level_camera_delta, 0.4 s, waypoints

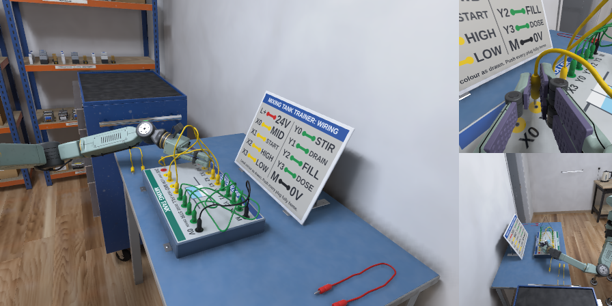R -53 458 906, 90 20 -38, -38 -1 -92, 11. Base. Camera 560, 3 43 90, 100 -6 0

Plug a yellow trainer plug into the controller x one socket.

R500502501500500500490 B500500500
